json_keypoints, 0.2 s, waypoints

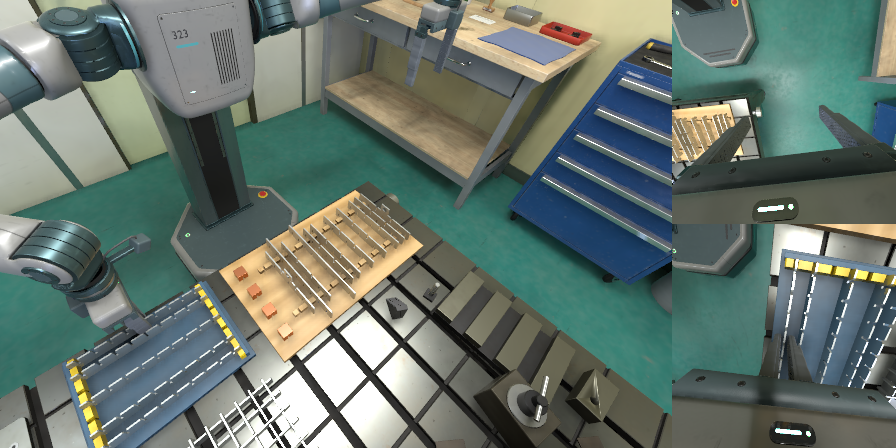R 500 -435 36, 0 0 -100, 100 -4 0, 13. L 480 448 300, 0 0 -100, 0 100 0, 128. Base. Camera 907 -340 662, -42 48 -77, 69 72 8
{"right": {"points": [500.2, -435.3, 156.3, 483.8, -434.7, 36.3, 516.5, -436.0, 36.3]}, "left": {"points": [480.4, 448.4, 420.3, 480.1, 522.4, 300.3, 480.1, 374.4, 300.3]}, "base": [0.0, 0.0, 0.000]}

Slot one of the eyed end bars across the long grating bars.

{"right": {"points": [500.1, -435.7, 164.4, 483.7, -435.1, 44.4, 516.4, -436.4, 44.4]}, "left": {"points": [480.4, 448.6, 420.3, 480.0, 522.5, 300.3, 480.1, 374.5, 300.4]}}
